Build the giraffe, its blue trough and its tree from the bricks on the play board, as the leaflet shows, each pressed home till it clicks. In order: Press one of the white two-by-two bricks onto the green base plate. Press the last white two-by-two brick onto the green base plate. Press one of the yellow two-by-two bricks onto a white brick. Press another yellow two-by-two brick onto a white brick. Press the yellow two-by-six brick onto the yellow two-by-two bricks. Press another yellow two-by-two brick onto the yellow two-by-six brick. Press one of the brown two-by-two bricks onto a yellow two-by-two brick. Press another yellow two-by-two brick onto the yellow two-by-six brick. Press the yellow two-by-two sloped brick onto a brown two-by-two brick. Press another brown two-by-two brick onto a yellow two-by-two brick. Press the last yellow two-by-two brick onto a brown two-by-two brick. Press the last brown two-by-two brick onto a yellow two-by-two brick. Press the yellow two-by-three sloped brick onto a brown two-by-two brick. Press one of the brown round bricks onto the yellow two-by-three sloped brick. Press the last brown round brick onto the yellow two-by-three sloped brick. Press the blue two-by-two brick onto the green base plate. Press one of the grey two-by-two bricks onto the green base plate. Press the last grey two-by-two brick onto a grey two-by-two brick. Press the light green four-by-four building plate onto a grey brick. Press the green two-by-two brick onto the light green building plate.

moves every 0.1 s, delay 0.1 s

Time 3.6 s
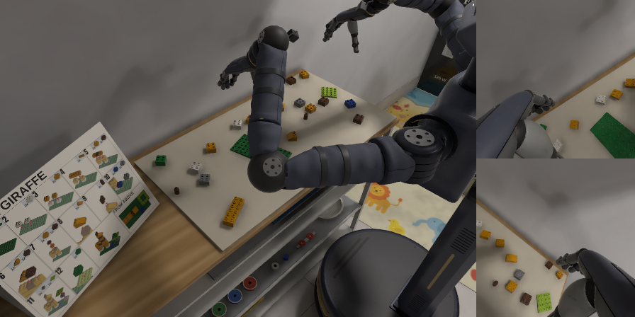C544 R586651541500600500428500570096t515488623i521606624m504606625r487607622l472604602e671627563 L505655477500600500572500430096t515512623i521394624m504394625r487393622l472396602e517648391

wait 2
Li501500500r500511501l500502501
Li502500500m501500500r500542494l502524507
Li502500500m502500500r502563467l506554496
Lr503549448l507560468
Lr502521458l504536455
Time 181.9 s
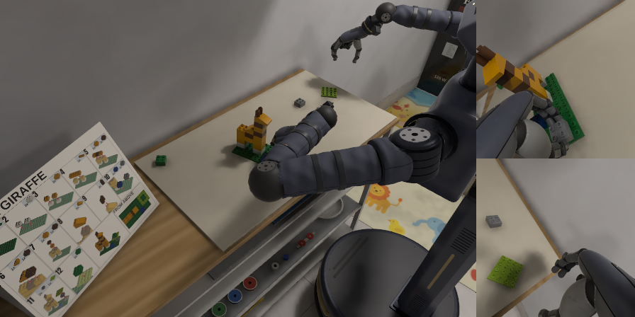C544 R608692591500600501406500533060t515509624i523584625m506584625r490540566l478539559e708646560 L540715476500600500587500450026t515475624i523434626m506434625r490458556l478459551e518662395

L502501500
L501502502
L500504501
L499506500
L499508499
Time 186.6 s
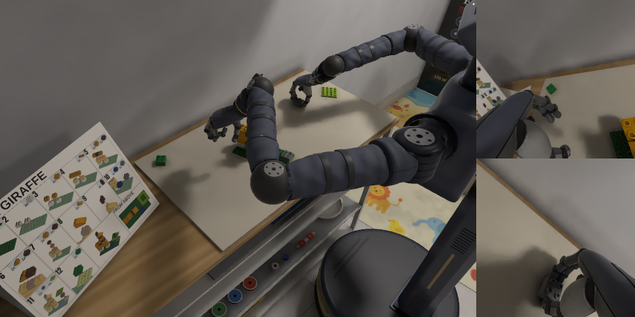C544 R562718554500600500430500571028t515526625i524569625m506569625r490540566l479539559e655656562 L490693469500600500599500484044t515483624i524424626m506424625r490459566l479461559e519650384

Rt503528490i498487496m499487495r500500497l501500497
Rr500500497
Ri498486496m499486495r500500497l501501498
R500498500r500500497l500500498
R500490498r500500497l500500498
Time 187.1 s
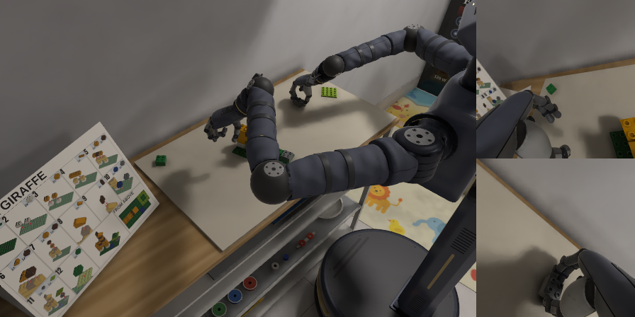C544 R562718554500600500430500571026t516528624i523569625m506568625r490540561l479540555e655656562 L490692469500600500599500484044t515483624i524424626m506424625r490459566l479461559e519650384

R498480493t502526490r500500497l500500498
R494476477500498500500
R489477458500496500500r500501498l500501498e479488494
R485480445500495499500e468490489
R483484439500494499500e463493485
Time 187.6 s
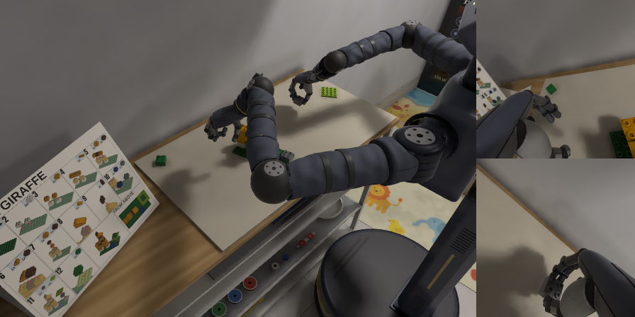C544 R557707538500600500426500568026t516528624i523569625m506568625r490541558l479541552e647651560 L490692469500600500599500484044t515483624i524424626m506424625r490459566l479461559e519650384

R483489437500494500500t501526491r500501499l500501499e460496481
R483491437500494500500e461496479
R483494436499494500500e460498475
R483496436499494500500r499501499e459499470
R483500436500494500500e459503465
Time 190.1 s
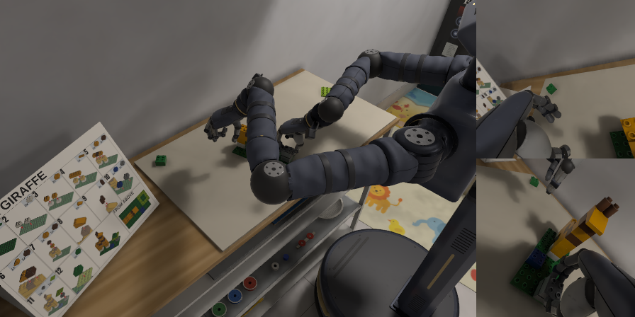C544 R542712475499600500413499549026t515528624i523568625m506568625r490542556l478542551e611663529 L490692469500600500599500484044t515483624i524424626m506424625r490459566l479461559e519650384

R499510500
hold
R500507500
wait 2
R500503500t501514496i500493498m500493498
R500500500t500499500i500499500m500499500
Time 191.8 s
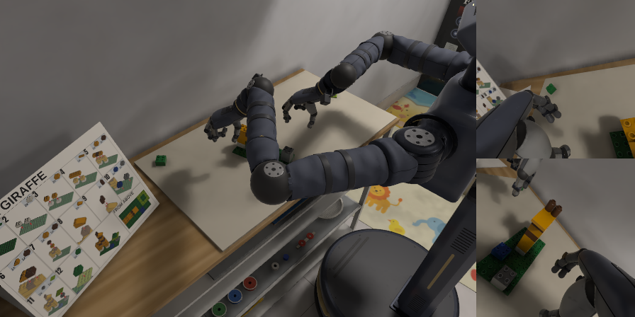C544 R554693499499600500409499542060t515509624i524584625m506584625r490541562l478540557e632654552 L490692469500600500599500484044t515483624i524424626m506424625r490459566l479461559e519649384

R517512530500497499500r500500502l500500502
R508516515r500500502
R502512505500499500500r500500502
hold
hold
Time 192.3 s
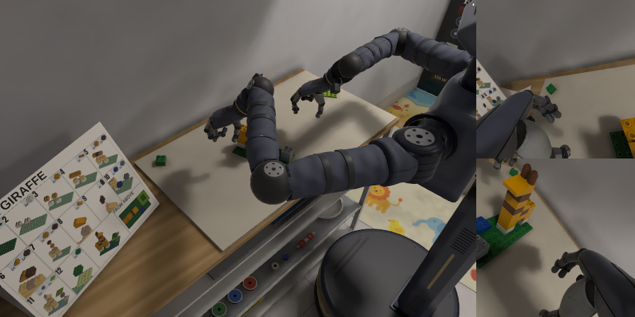C544 R560699510500600500408500538060t515509624i524584625m506584625r490540565l478539560e642657557 L490692469500600500599500484044t515483624i524424626m506424625r490459566l479461559e519650384

hold
Ri499501501
Rt500495501i498507502m500489497
Rt500488501i495514501m499468480
Rt500482499i494517498m500463461
Rt500485498i494513497m501476458
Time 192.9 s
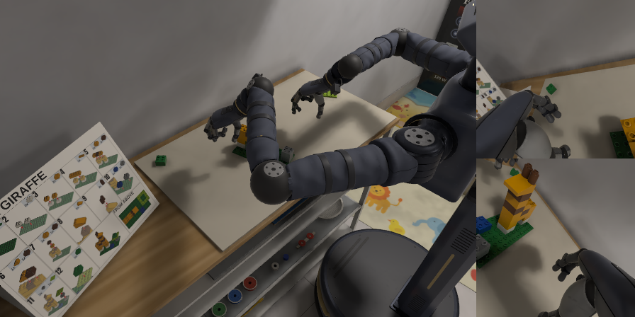C544 R560699510500600500408500538063t515500625i520596627m505559611r490540566l478539560e642657557 L490692469500600500599500484044t515483624i524424626m506424625r490459566l479461559e519650384

Rm501492473
hold
Rm500499496
Rm500500498
R503500505t500507501i499492501
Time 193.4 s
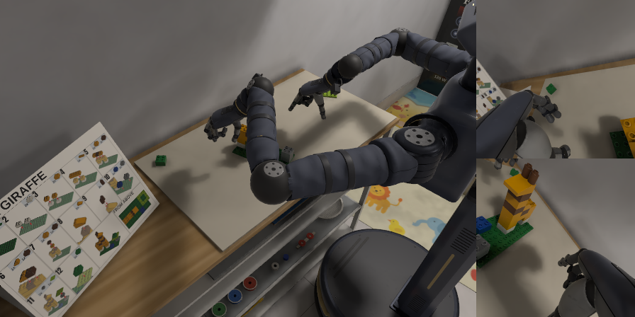C544 R560699510500600500408500538072t515488623i516606624m506544575r490540566l478539560e642657557 L490693469500600500599500484044t515483624i524424626m506424625r490459566l479461559e519650384

R508500514500499500500t500511502i499488502
R515501528500497500500t500513501i500488501
R523502543500496500500t500511497i500487492
R529503553500495500500t500509492i500490491e558498516
R531504557499494500500t500505494e561496512
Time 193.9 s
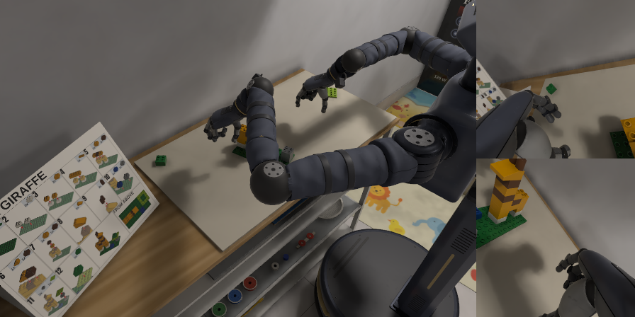C544 R567699525500600500406500534045t515505623i515585621m506544574r490540566l478539560e661657564 L490693469500600500599500484044t515483624i524424626m506424625r490459566l479461559e519650384

R531505558500494500500t500502495e562496508
R531507559500494500500t500501497e555498502
R531508559500494500500t501501498e549499498
R531510558500494500500t499501499e544498496
R529513553500495500500t499500499e535499495
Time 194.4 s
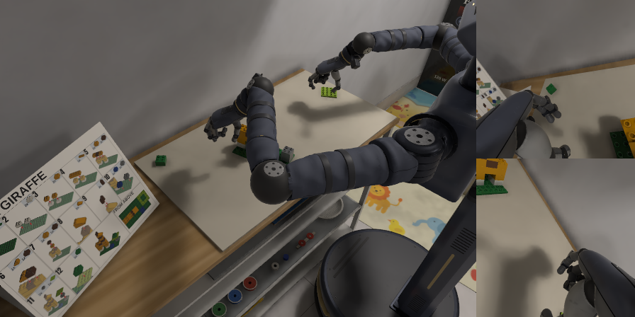C544 R584703556500600500403500523040t516509616i515584617m506544574r490540566l478539560e690656565 L490692469500600500599500484044t515483624i524424626m506424625r490459566l479461559e519650384

R525515546500496500500e525502495
R518516533500497500500e516504496
R510518519e507504498
R504514508501499500500
R501507502
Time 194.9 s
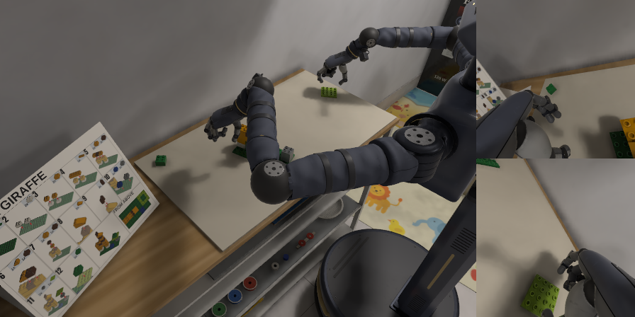C544 R594711574500600499402500517040t515509615i515584617m506544574r490540566l478539560e697657563 L490692469500600500599500484044t515483624i524424626m506424625r490459566l479461559e519650384

hold
hold
hold
R500509498
R499517497
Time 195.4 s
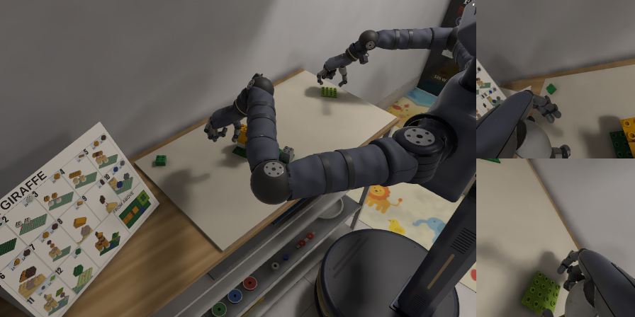C544 R594714574500600500401500517040t515509615i515584617m506544574r490540566l478539560e697658563 L490692469500600500599500484044t515483624i524424626m506424625r490459566l479461559e519650384

R500519497500501499500
R500515499
R500511500
R500507500t500503497i500496494
R500504500t501505493i501495493
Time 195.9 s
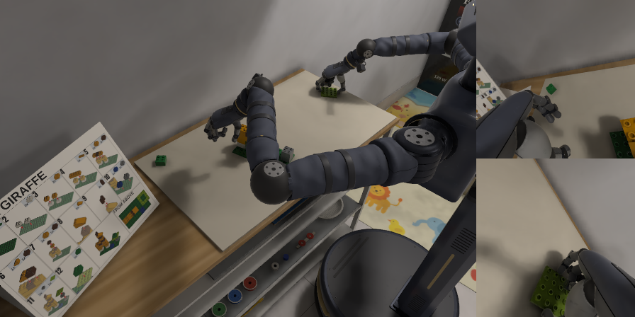C544 R594721574500600500402500518039t515510614i515583615m506544574r490540566l478539560e696661563 L490692469500600500599500484044t515483624i524424626m506424625r490459566l479461559e519650384

Rt501504495i501500500
Rt500504502i500496503m500500499r500500499l501500499
Rt500504504i500495503m500500497r500500498l501500498
Rt500507499i501492497r500500497l500500497
Rt500508497i501492496m500500497r500500497
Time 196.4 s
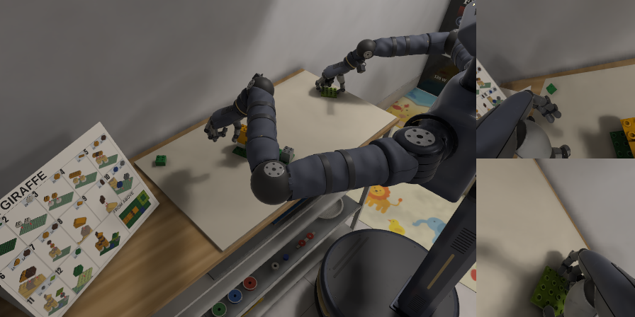C544 R594721574500600501402500518035t515513613i515581614m506544572r490540564l479539558e696661563 L490692469500600500599500484044t515483624i524424626m506424625r490459566l479461559e519650384

R501503500499500500500m500500497l500500498
Rt500509498i501491497r500501498l501501498
Rt500510499i501490498m500500498
R500500500t501510498i502488497r500501498
R500498500
R500494499t501512498i502487497m500500499l500500499
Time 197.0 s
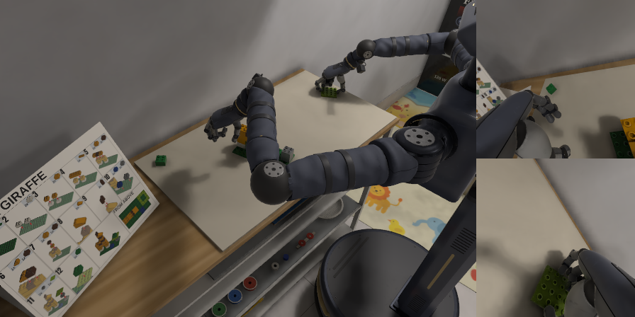C544 R594721574500600500402500518035t515513611i515582612m506544568r490541560l479540555e696661563 L490693469500600500599500484044t515483624i524424626m506424625r490459566l479461559e519650384

R499487497
R496482493t500514498i501486497m500500498r500501499l500500498
R488479478500502500500
R478478460500504500500t500516497i502484496r500501498
R472480449500505500500e470498505
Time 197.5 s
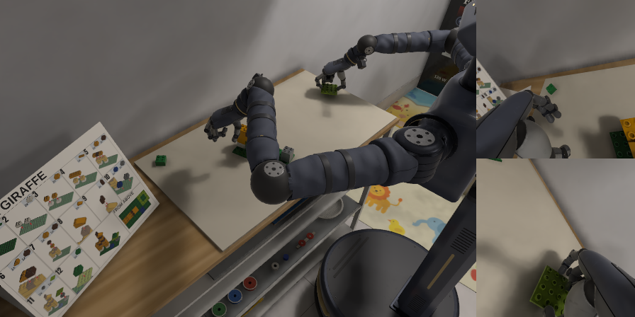C544 R591713567500600500402500520035t516512612i515581612m506544566r490542559l479540553e693659564 L490692469500600500599500484044t515483624i524424626m506424625r490459566l479461559e519650384

R469483444500506500500t501517496i503483496m500501499l500501499e461498505
R468486442500506500500e452501503
R468489441500506499500t501519496i502481495m500501498r500500499e445504500
R468490441500506500500e442503496
R468491441500506500500t501520495i502480494r500501499l500500499e437502490
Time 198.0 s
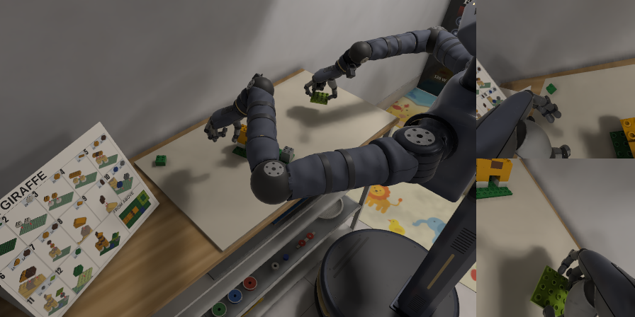C544 R574705536500600500405501530036t516512612i515581612m506545564r490542557l478541552e667660564 L490693469500600500599500484044t515483624i524424626m506424625r490459566l479461559e519650384

R469492441500506500500e435501484
R468493441500506500500e435502478
R468494441500506500500e435501471
R468496441500506500500e437499465
R468498441500506500500e440500458
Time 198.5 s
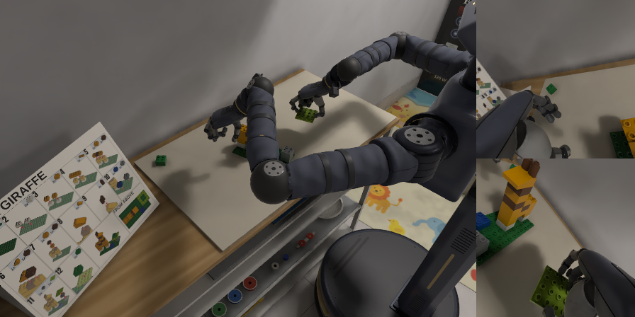C544 R558702508500600500408501540036t516512612i515581612m506545564r490543557l478541551e639660555 L490692469500600500599500484044t515483624i524424626m506424625r490459566l479461559e519650384

R469500442500506500500e446500454
R473504447500505501500e455501454
R478507457500504501500
R485511472500503500500
R492512485
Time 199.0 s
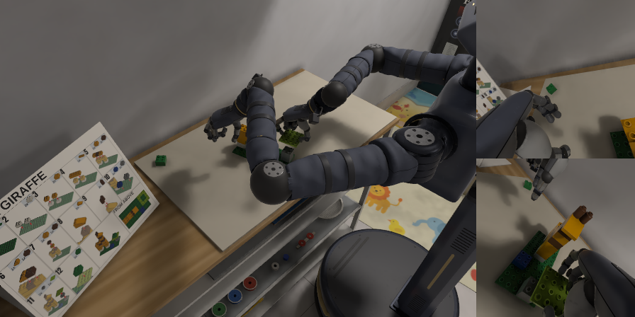C544 R542704477501600500413501550036t516512612i515581612m506545564r490543557l478541551e611661530 L490693469500600500599500484044t515483624i524424626m506424625r490459566l479461559e519650384

R497509494500501501500
hold
hold
hold
R501504501500499500500
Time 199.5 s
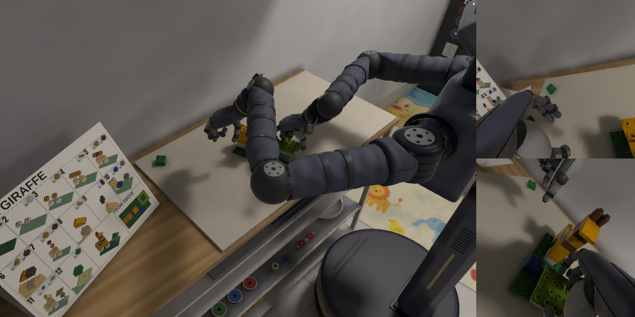C544 R540707475500600500414500551036t516512612i515581612m506545564r490543557l478541551e610663528 L490692469500600500599500484044t515483624i524424626m506424625r490459566l479461559e519650384

R502507501500498500500
R501507501
R500505500
R500503499
R502502499
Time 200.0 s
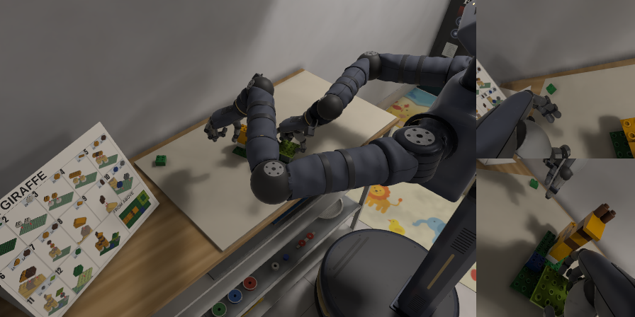C544 R541709475500600500413500549036t516512611i515581612m506545564r490543557l478541551e610664528 L490692469500600500599500484044t515483624i524424626m506424625r490459566l479461559e519650384

R502502501
R501502502
R499502502
hold
hold
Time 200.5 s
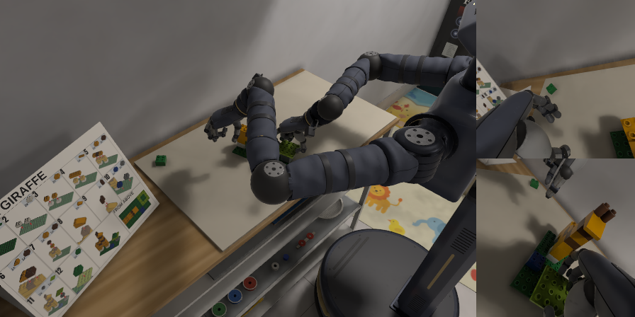C544 R541709475500600500413500549036t516512611i515581612m506545564r490543557l478541551e611664529 L490692469500600500599500484044t515483624i524424626m506424625r490459566l479461559e519650384

R500503500
R500505500t499520495i503480495m500500499r499500499
R500507501
R500508501
R500509501
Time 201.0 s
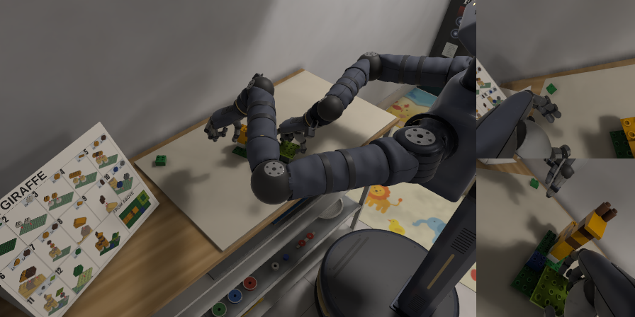C544 R541710475500600500413500549036t515512611i515581612m506545563r489543556l478541551e611665528 L490692469500600500599500484044t515483624i524424626m506424625r490459566l479461559e519650384

R500509501
R500510501
R500511501
Rt502520496i503480494
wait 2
R500505501t501510499i502489498 L489502501500499499500
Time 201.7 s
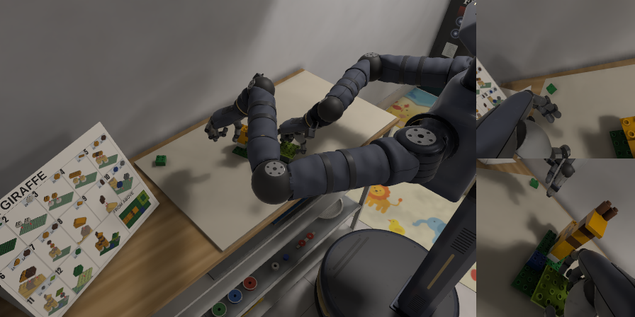C544 R541711475499600500413499549036t515512610i515582611m506545563r489543556l478541551e611665528 L490692469499600500599501484044t515483624i524424626m506424625r490459566l479461559e519650384

R500500501t500500501i500500501 L476503502500498499500
R500499501t500499502i500501503 L461505502500497500500
R500497501t499497504i500503505 L450506502500495501500
R501488503t499496506i500505507e500489504 L443508503500495500500
R504478507500499500500t500499504i500497499m500498511r501497510l501498509e502485508 L439510503500495500500
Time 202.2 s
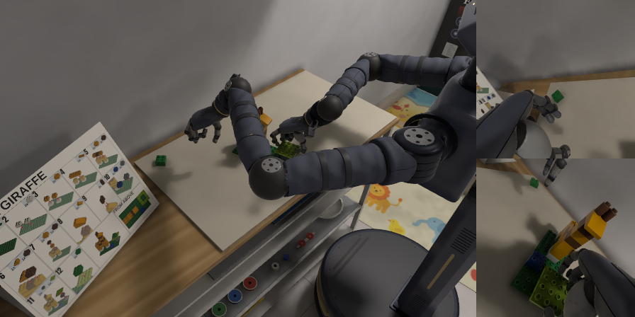C544 R541708475500600500413500549041t515509615i515586617m506545563r489543556l478541551e611663529 L468695470501600500600499490044t515483624i524424626m506424625r490459566l479461559e517651390

R514471523500498500500t501506493i500494493e515479526 L438513502500494501500
R525470540500497500500e529478540 L440516502500494501500
R533472552500496500500t501504492i501497494m500501503e541482546 L449518503500496501500
R536476556499495499500t499499501i500501500e551488547 L461519503500497502500
R537480557499495499500t500504500i501495498m500500499r500500499l500500499e558492544 L476520501
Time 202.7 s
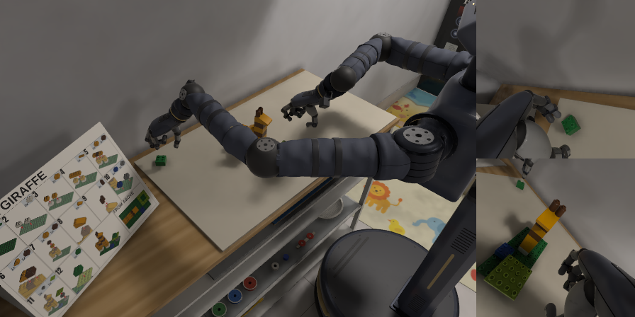C544 R554694497500600500410500544031t516515608i516579609m506544574r490540566l479539560e628654549 L440704472501600500600499499044t515483624i524424626m506424625r490459566l479461559e517654410

R537483558500495500500t500502498i500498498m501500500r499500500l500499500e564494539 L489518500
R538487559500495500500t501505498i501496499m500500499r500500499l500500499e566495531 L496511500501499501500
R538491558500495499500t500500499i500501500m500500501r500500501l501500500e569497525
R534497553500495499500e564500517
R528503545500496500500
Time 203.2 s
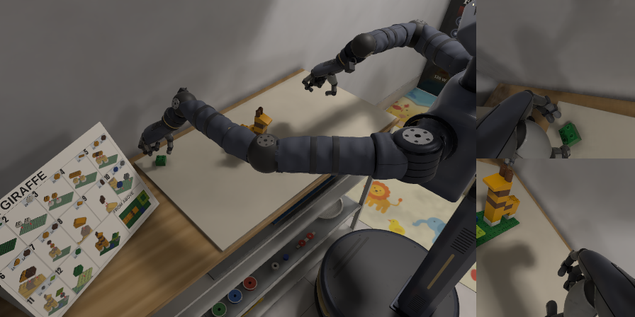C544 R574688527500600500406500535027t516518607i516576608m506543574r490540566l479539559e663652565 L437709472500600501600500500044t515483624i524424626m506424625r490459566l479461559e517656413

R519511529
R510513515500499499500
R504510506
hold
hold
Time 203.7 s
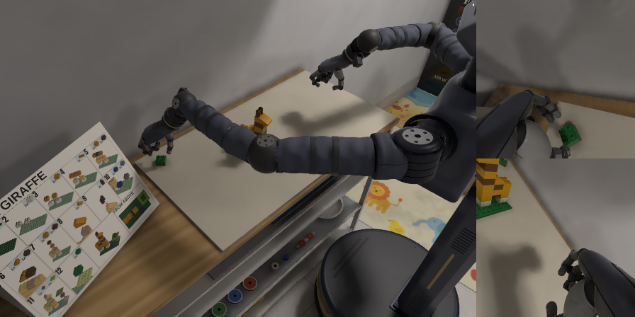C544 R579692536501600500406501533028t516517607i516577608m506543574r490540566l479539559e674655566 L436709472500600501600500500044t515483624i524424626m506424625r490459566l479461559e517656413

hold
L500509500
L500518500499499500500
L500520500
L500515501i500501500
R500500500 L500509500t501495500i500503500m500502500
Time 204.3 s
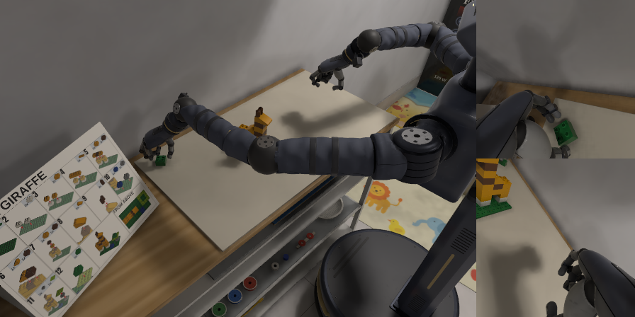C544 R579692536501600500406501533028t516517607i516577608m506543574r490540566l479539559e674655566 L436715472500600500600500501044t515483624i524424626m506424625r490459566l479461559e518659414

L500505499t500497500i500504500m500503500
L500502500t500496500i500505500m500505500
Lt500496500i500506500m500505500
Li500506500m500505500
Lt500496500i500506500m500505500
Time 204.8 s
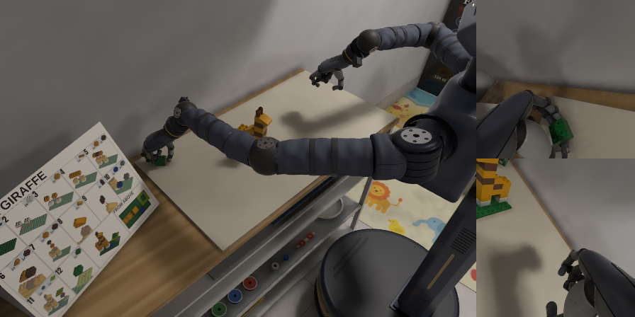C544 R579692536501600500406501533028t516517607i516577608m506543574r490540566l479539559e674655566 L436718472500600500600500501033t515478624i524430626m506429625r490459566l479461559e518660415

Lt500501500i500501500m500505500
Lt500499500i500502500m500501500
Lt501488497i499506498m500504498r500500499l500500499
Lt502476493i499512496m500508496r500500497l500500498
Lt503470490i498515495m499512495l501500497
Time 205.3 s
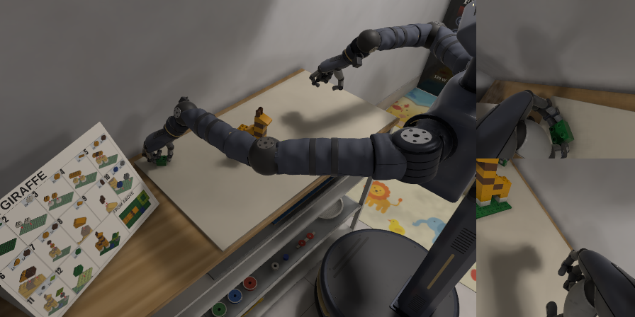C544 R579692536501600500406501533028t516517607i516577608m506543574r490540566l479539559e674655566 L436718472500600500600500501027t515476624i524434625m506433625r490460565l479461559e518660415

Lt503472491r500500497
Lm499513495r500500497l501499497
L501498500
L504492500r499500497l500500498
L510484499500501500500r499500497l500500498
